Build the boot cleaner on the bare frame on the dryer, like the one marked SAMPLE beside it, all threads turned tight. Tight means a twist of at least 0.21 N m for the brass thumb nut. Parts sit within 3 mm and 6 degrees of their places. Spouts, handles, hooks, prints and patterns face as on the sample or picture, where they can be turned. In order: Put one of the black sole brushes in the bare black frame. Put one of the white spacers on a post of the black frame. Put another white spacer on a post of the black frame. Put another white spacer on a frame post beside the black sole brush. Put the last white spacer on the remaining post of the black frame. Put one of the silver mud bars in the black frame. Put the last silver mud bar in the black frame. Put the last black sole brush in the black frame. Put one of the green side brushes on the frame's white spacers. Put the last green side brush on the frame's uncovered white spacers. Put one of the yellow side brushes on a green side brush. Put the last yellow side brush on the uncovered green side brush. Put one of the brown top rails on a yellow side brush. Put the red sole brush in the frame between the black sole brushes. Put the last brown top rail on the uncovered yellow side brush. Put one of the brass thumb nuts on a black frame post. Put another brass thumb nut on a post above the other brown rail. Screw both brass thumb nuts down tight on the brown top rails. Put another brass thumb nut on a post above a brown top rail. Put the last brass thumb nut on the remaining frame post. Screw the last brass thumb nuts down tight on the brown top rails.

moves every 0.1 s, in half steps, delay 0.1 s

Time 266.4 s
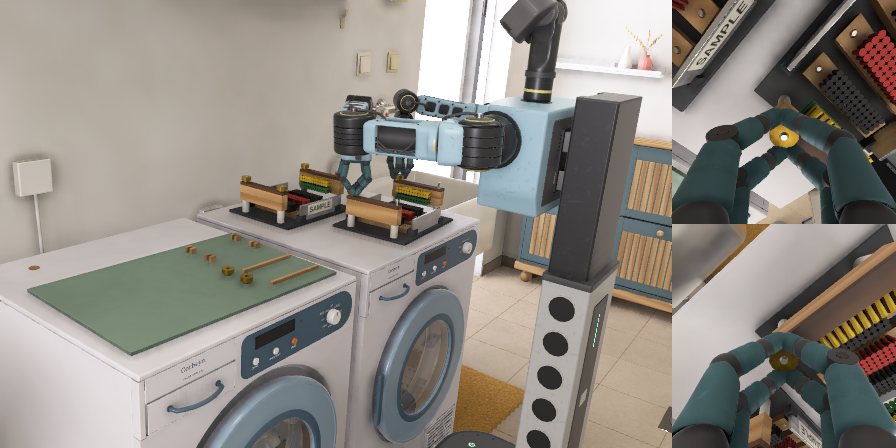C518 R552620732500600500509500400000t519495630i519503630m481505630r481497629e629575730 L516620679500600500600500493000t519502629i519493631m481498629r481507631e511568602

R501496498500648500500 L501498498500648500500t500497499i500512494m500506497r500487494
R501496498500646500500i500493497m500491496r500505498 L501498498500646500500i500514493m500507496r500486493
R501496498500646500500t499509496i500492496m500489495r500505497 L501498498500648500500r500485493
R501496498500646500500i500491495m500488494r500506496 L503498497500646500500t498498499m500506497
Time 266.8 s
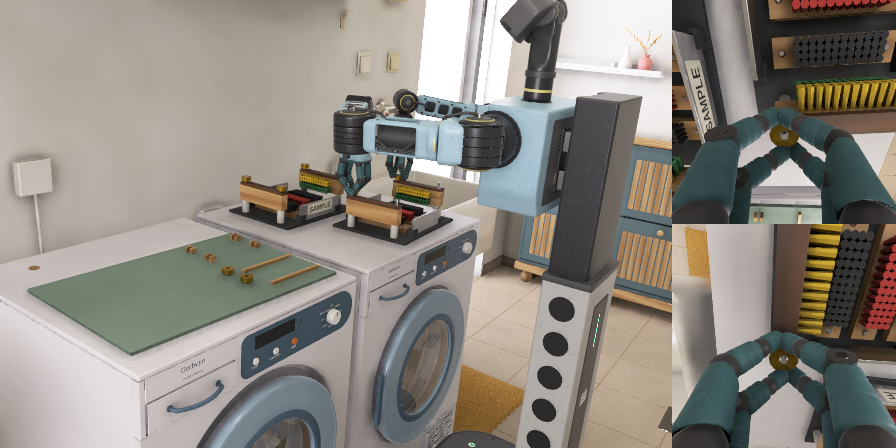C518 R552620732500600500434500425000t519493631i519503630m481507631r481499629e628575730 L516620679500600500564500423000t520500628i519491632m481500628r481509632e511567602

R501498496500616500500m500487494 L503498497500616500500
R501498496500572500500t500511495 L503498497498572501500r500481491
Rt500512495i500493496r500502499 L503498497498534501500
Li500519492r500479491
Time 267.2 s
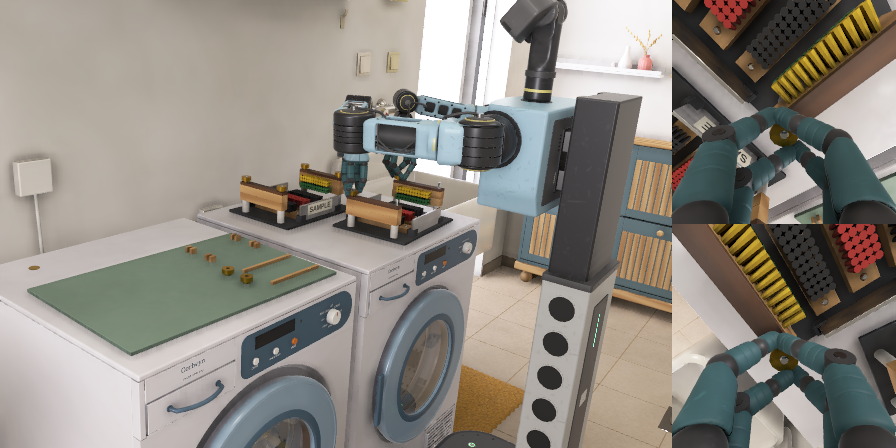C518 R552620732500600500406501466000t519490632i519500628m481511632r481503625e628576730 L516620679500600500519500402000t520500628i519490632m481505626r481513633e511567602

Rr500501500
hold
R501498498500502500500t500512495i500495498m500484493r500500501 Li500513493m500500501r500480491
Rt500504497i500504500m500492495r500491503 Lt499507502i500504497m500491503r500490495
R501498498500492500500t500492498i500518502m500505498r500479505 L502500499500490500500t499519503i500490499m500478505r500504497
